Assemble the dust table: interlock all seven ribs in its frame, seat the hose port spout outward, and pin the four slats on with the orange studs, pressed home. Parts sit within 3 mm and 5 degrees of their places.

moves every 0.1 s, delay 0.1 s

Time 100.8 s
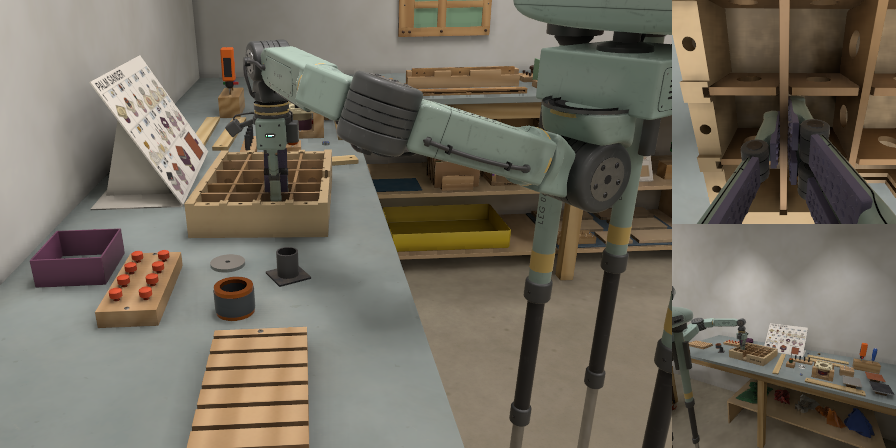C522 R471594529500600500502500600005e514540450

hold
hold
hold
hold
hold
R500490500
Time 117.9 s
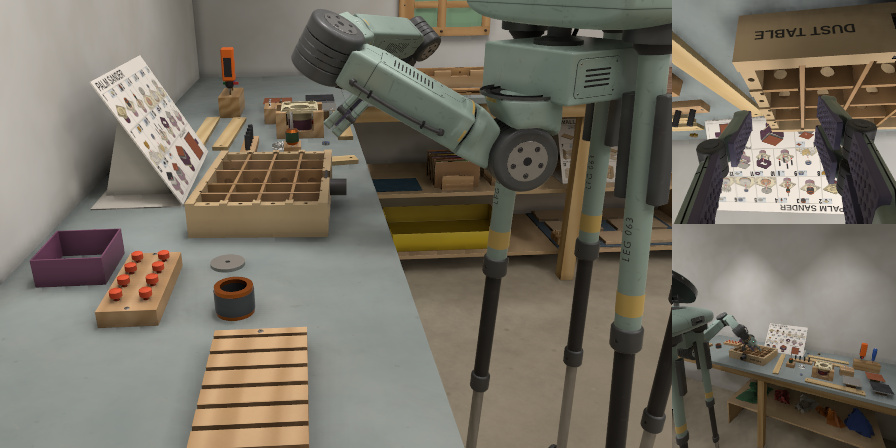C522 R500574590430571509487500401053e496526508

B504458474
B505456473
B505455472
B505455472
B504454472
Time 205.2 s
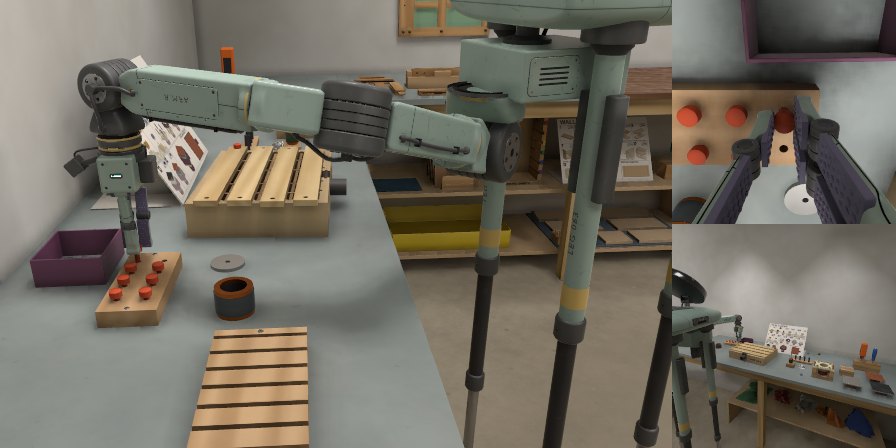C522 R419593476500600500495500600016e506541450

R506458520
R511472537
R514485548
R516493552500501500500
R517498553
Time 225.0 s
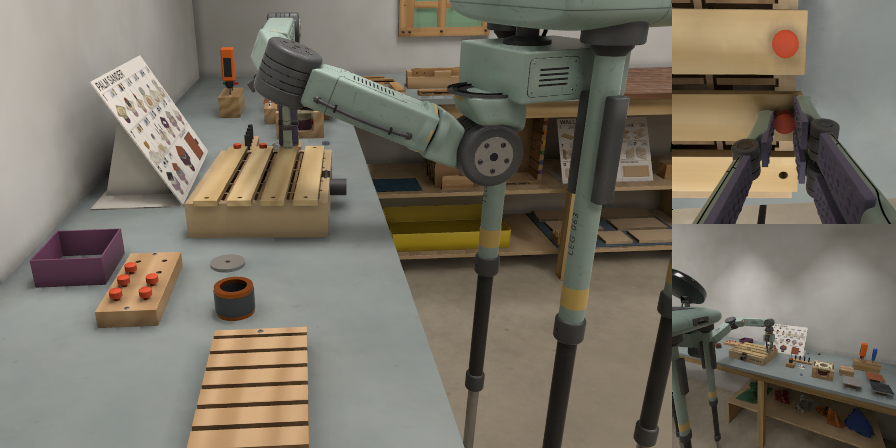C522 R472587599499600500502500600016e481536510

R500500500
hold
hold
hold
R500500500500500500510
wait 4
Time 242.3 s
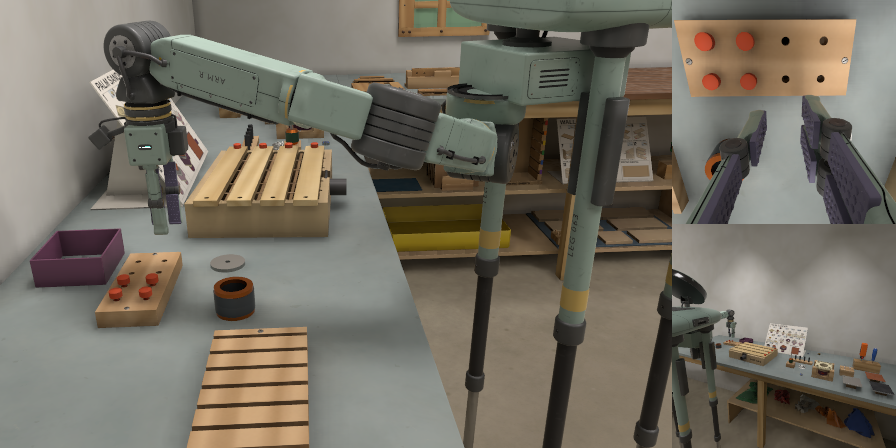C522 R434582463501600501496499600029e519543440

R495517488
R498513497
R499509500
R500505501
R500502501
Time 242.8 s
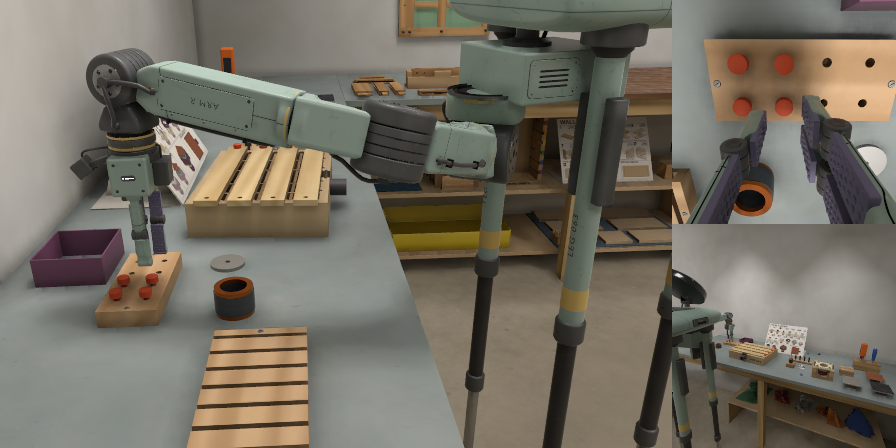C522 R431590455500600500495500600029e518547439

hold
hold
hold
R500509500
R500516500
R500517500
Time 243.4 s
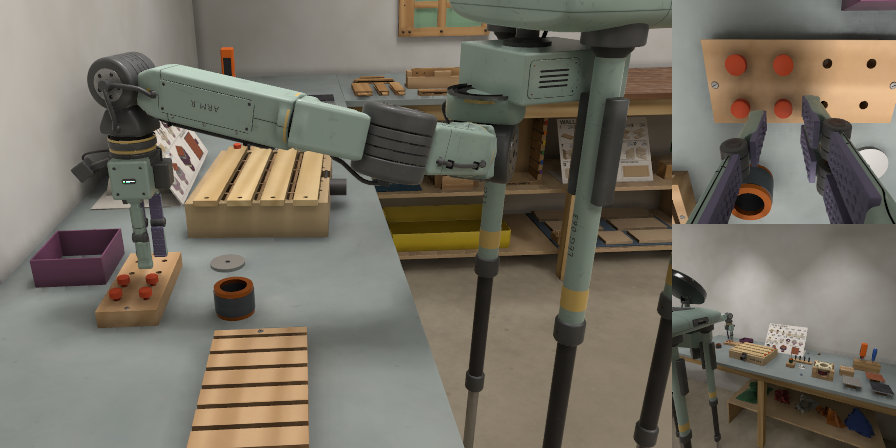C522 R431592455500600500495500600029e518548439

R500512500
R500508500
R500506500
hold
hold
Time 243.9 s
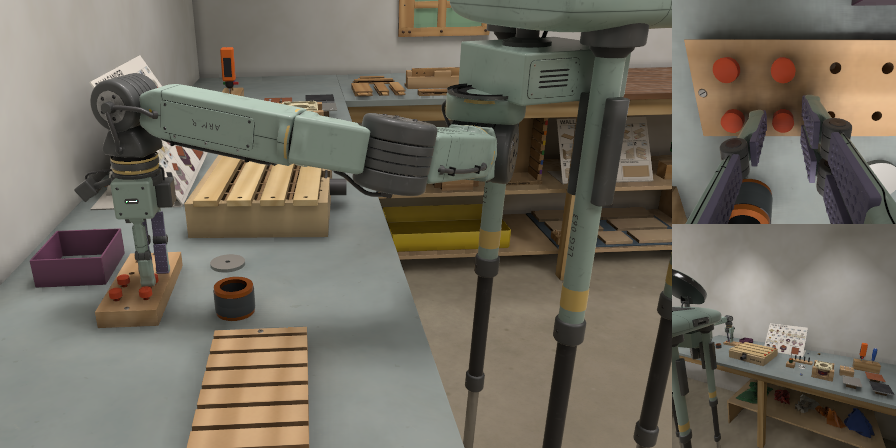C522 R431598455500600500495500600029e519551438

R500499500500500500471
hold
hold
hold
hold
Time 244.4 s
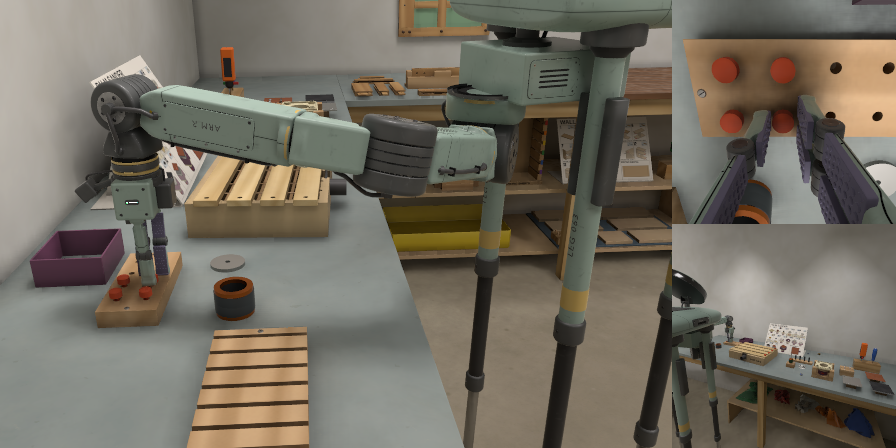C522 R431598455500600500495500600022e519551438

hold
hold
hold
hold
hold
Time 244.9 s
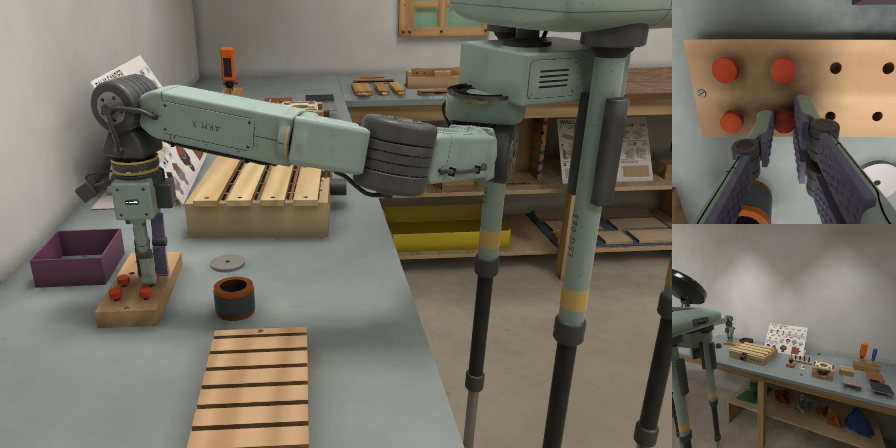C522 R431598455500600500495500600016e519551438

R500489500
R500476500
R500461501
R501453505
R504458521
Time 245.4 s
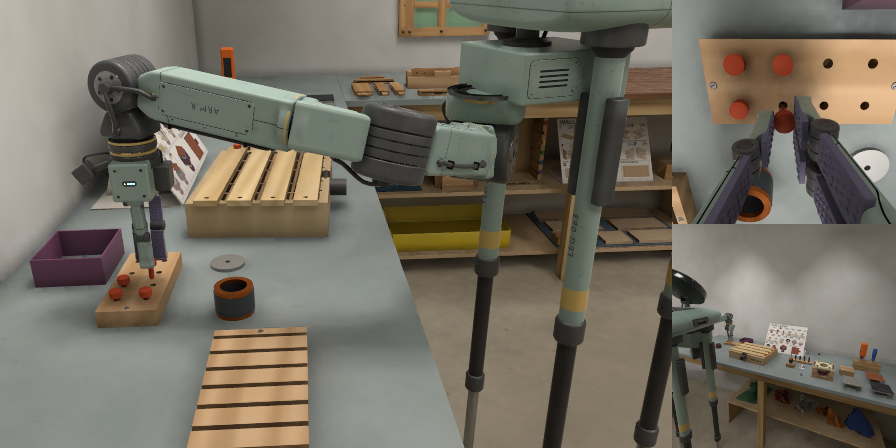C522 R431589455500600500495500600016e518546439

R507472539499501499500
R508484551500502499500
R509492555500502500500
R509498554500502500500
R509500554501502499500
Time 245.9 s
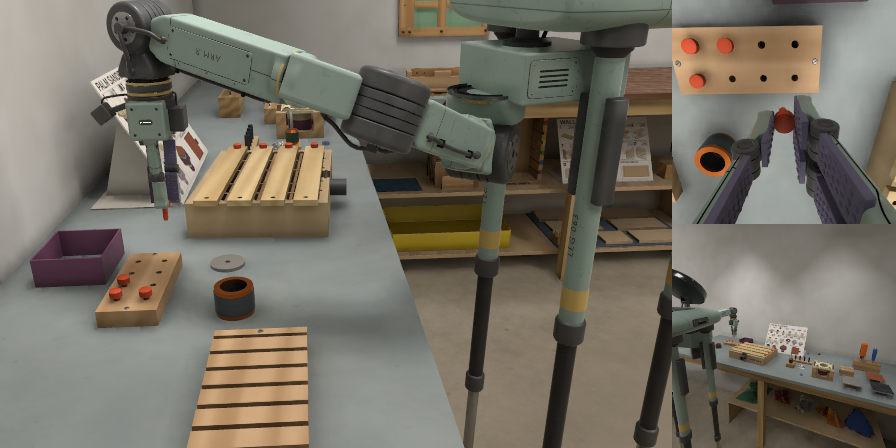C522 R434575476500600499497501600016e516538444

R509500555501502499500
R509500555501502500500
R508501551
R508503547501501500500
R506504534
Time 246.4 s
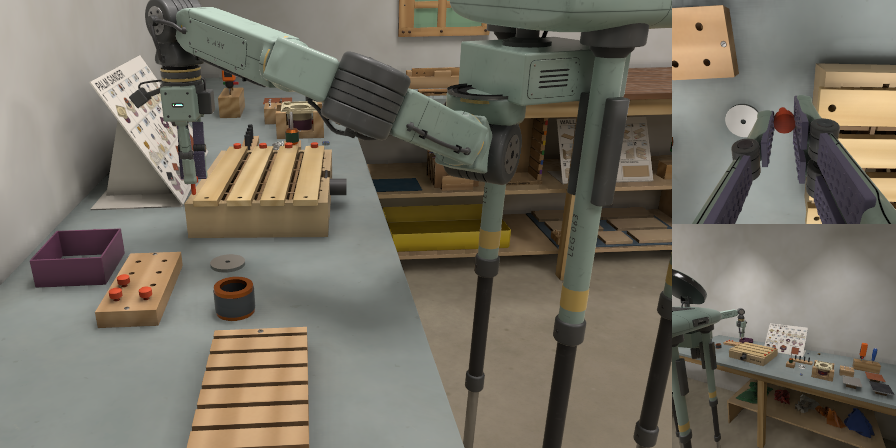C522 R439575504500600499501501600016e509535451

R504505521500501500500
R502506510
R500507504
R499505500
R500503499
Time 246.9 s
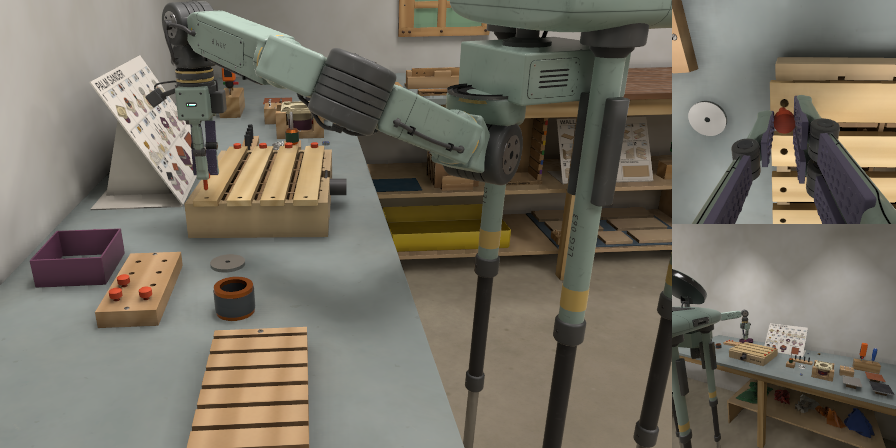C522 R441578515500600499502501600016e506535455

hold
R500500500
hold
hold
R500503500
R499505500
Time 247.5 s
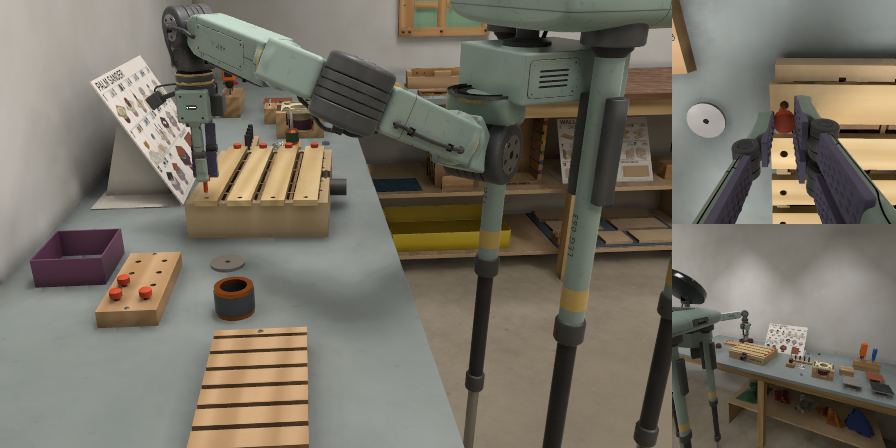C522 R441578515500600500502500600016e506535454

R499507500501500500500
R500507500
R500506500
R500505500
hold
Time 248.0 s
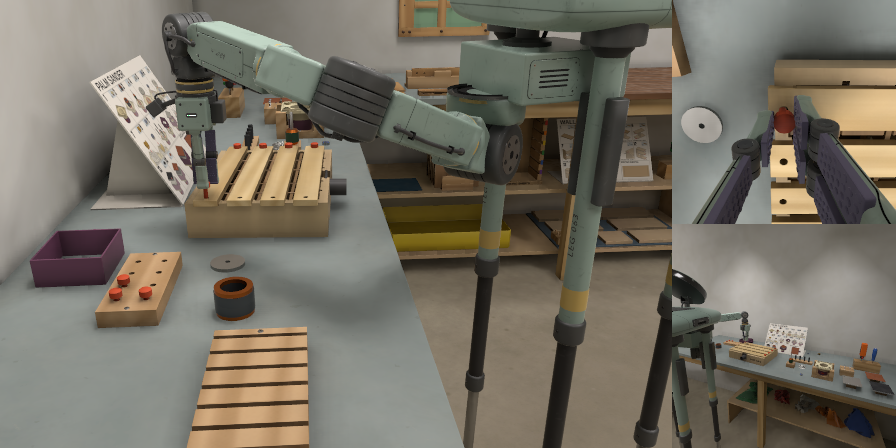C522 R441582515500600500502500600016e505537454

hold
hold
R500503500
R500505500
R501508500
R501508500
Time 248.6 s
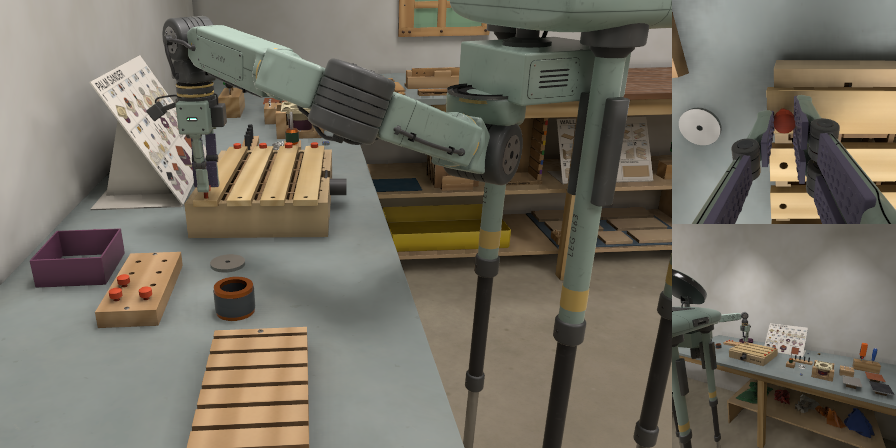C522 R441583515500600500502500600016e505537453

R500509500
R500509500
R500510500
R500512500
R500513500
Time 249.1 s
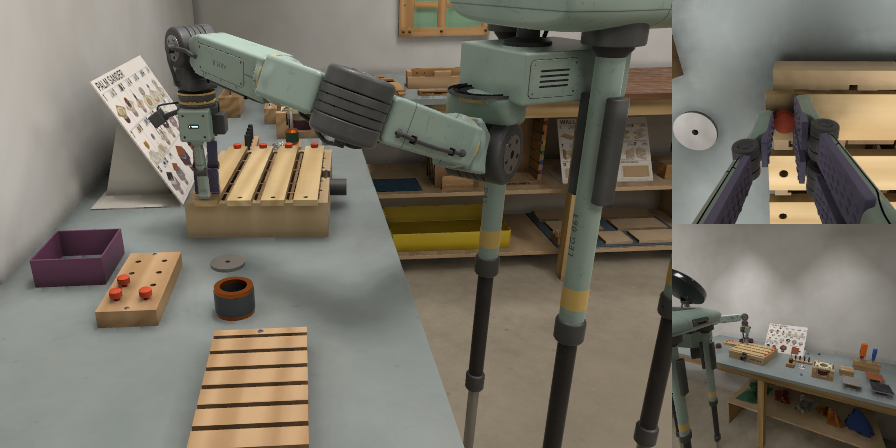C522 R441586515499600501502500600016e505539452

R500514500
R500515500
hold
hold
R500511500
R500507500
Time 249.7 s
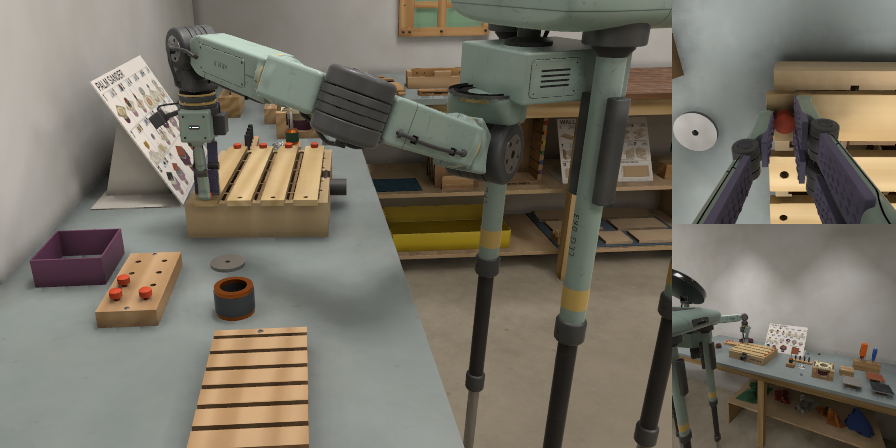C522 R441587515499600500502500600016e505539452

R500503501
R500499501
R500498501
hold
hold
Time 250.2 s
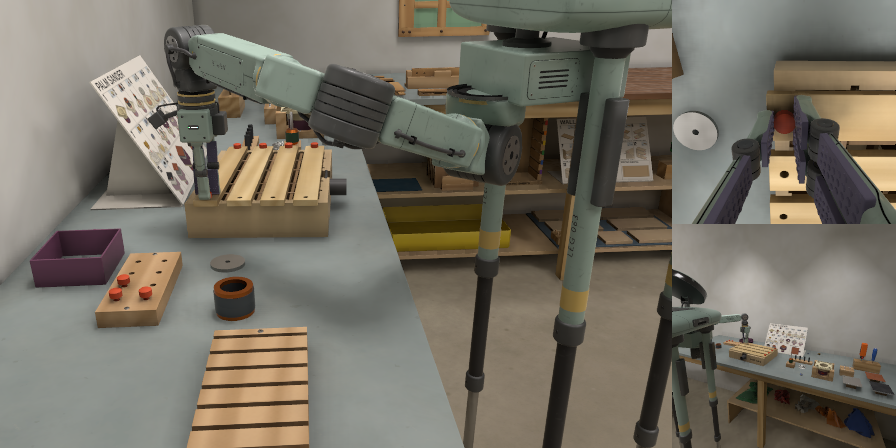C522 R441587515500600500502500600016e505539452

R500500500
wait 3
R500500500500500500510
hold
hold
R500500500
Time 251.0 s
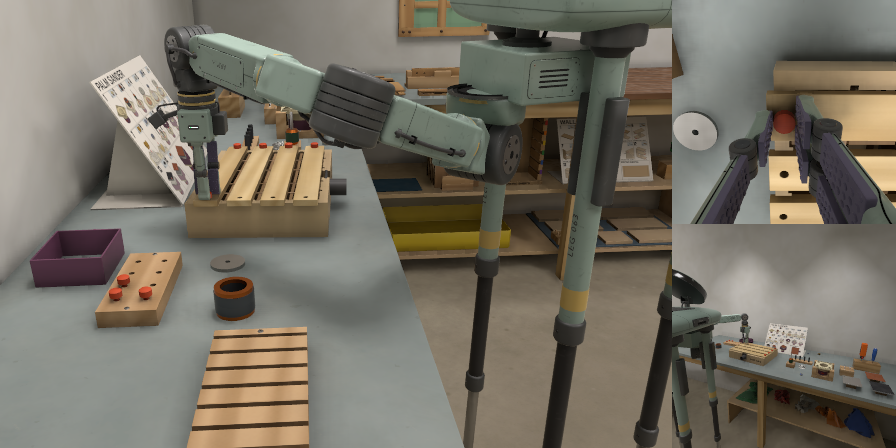C522 R441586515500600500502500600022e506539452

hold
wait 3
R500489500
R499479497500500500503
R494476482
R488480465500499500500
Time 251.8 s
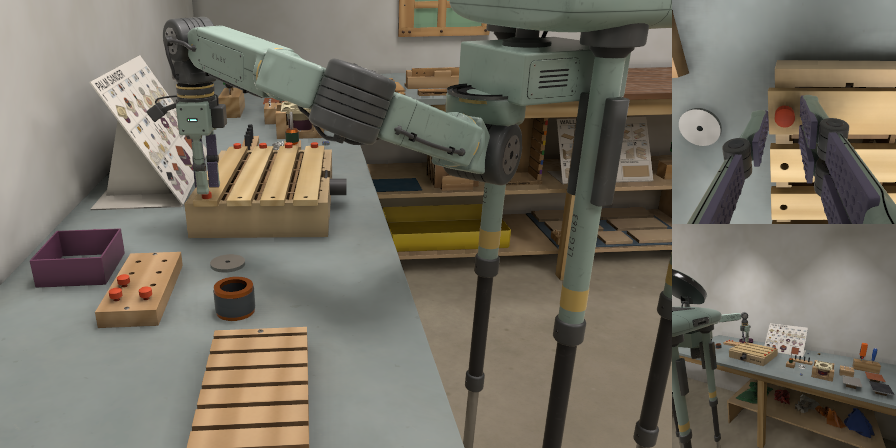C522 R441582514500600500502500600027e506537453

R484489454
R483497451500498500500
R483503450
R483505450499498500500
R483506450
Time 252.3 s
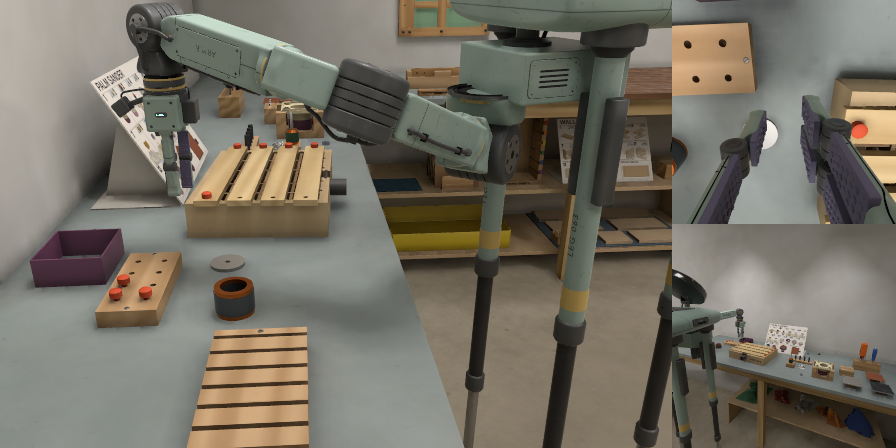C522 R433577491500600501499499600029e510537449

R483506451499499500500
R483508450499498500500
R483511451
R485515457
R488518467499499501500
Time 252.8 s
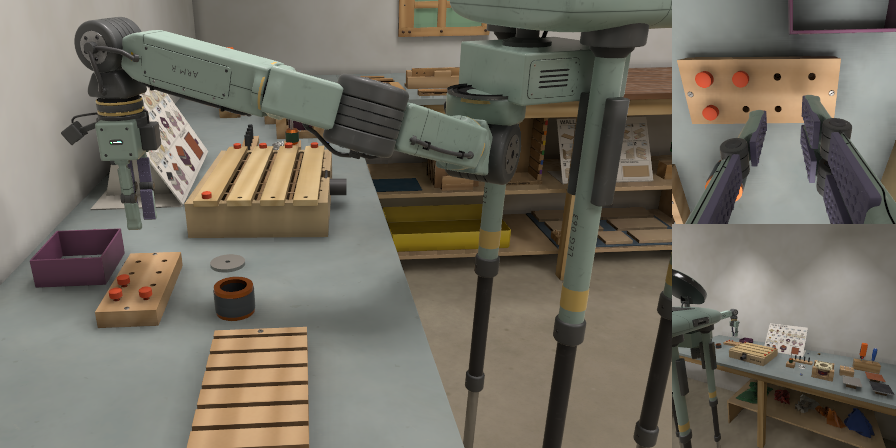C522 R424581465501600501496499600029e510541447

R493519480
R496516491
R499511498
R500507500
R500504500
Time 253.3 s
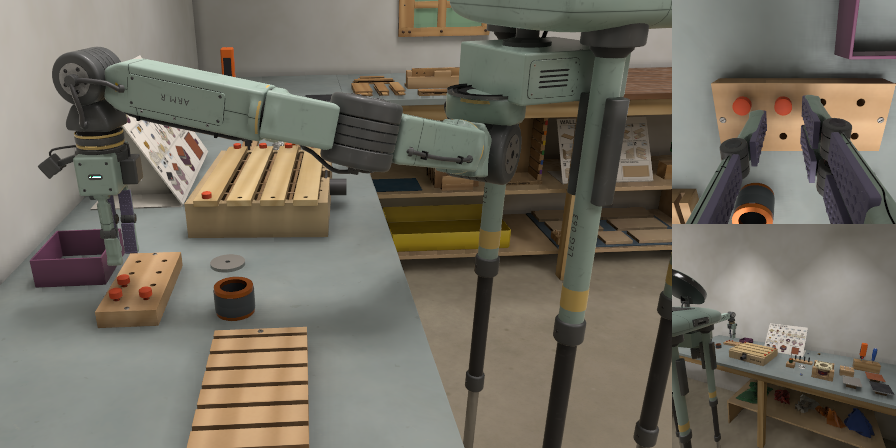C522 R420589455500600500495500600029e509546446

hold
R500501500
hold
hold
hold
R500508501
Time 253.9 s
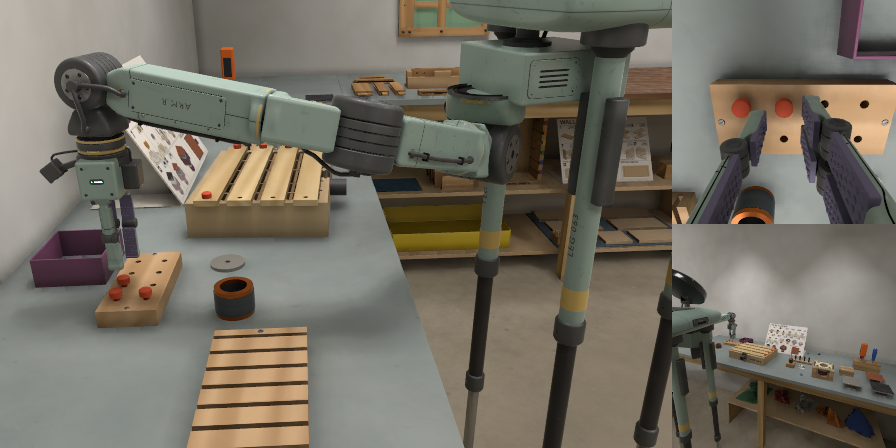C522 R420590455500600500495500600029e509546446

R500516500
R500517500
R500513500
R500508500
R500505500
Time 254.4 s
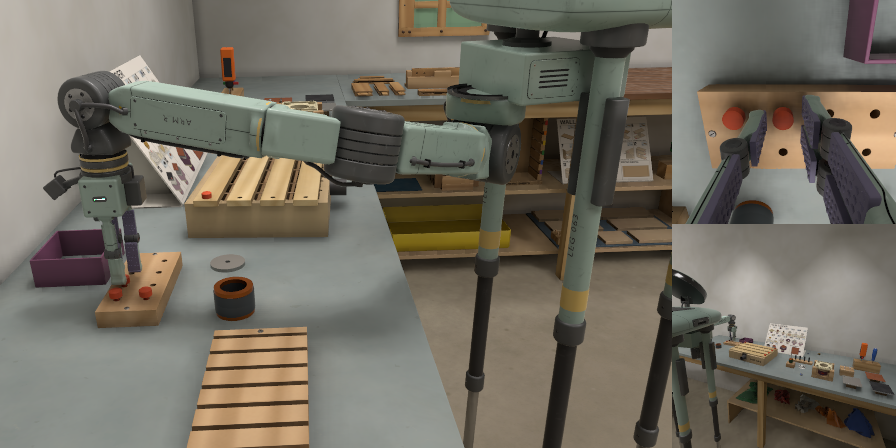C522 R420597455500600500495500600029e509549445

hold
R500501500
R500500500500500500471
hold
hold
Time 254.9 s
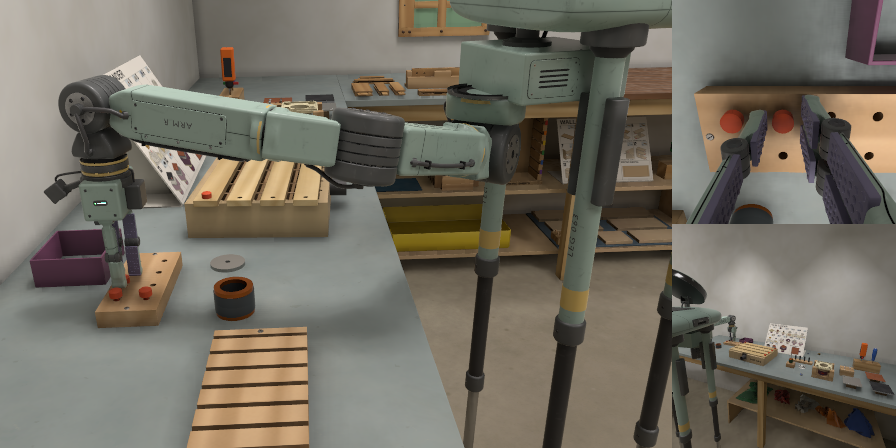C522 R420598455500600500495500600026e509550444

hold
hold
hold
hold
hold
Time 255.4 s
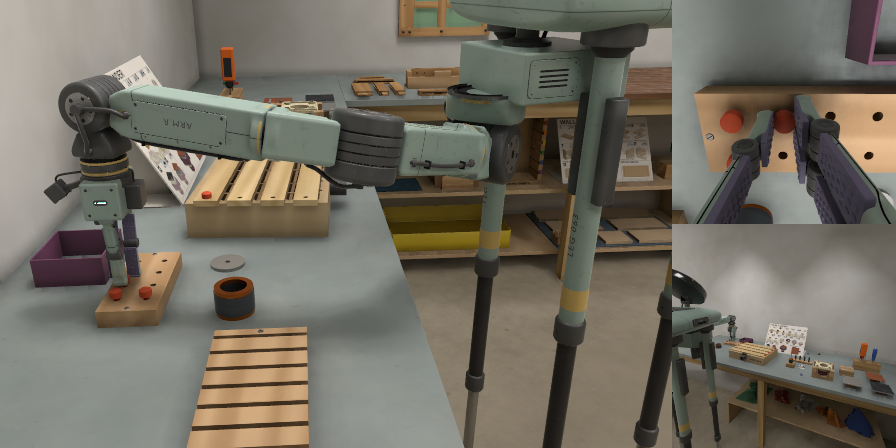C522 R420598455500600500495500600016e509550444

hold
hold
R500490500
R500477500
R500461500
